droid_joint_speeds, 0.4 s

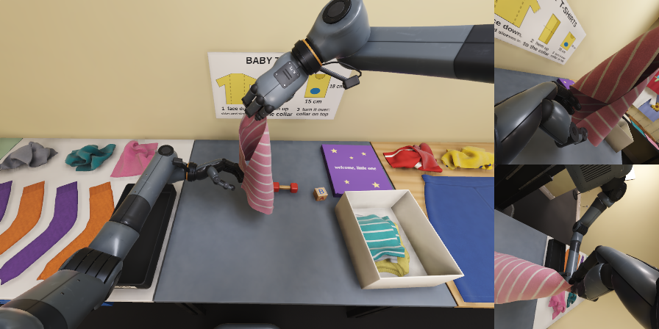R joints 102 68 -101 95 -23 57 51, 538 -24 460, 42 40 -82, -74 67 -6, 0, tips 13 40 123, 24 49 124, 6 53 127, -13 48 121. L joints 26 19 -13 68 103 -76 -5, 548 38 188, -55 -80 -23, -82 57 0, 36, tips 17 -21 123, 26 -73 124, 6 -75 124, -15 -75 121. Torso joints 776. Base. Head 0 49. Camera 129 0 748, 66 0 -75, 0 -100 0

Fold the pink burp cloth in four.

[0.00, 0.00, 0.00, 0.00, 0.00, 0.00, 0.00, 0.99, 0.000, 0.000, 0.000, 0.000, 0.000, 0.000, 0.000, 0.000, 0.000, 0.000, 0.000, 0.000, -0.09, -0.05, -0.05, 0.11, -0.05, 0.08, 0.02, 0.72, 0.001, -0.020, -0.003, -0.001, 0.013, -0.002, 0.000, 0.007, 0.000, 0.001, 0.006, 0.000, 0.000, 0.000, 0.000, 0.000, 0.00, 0.00]
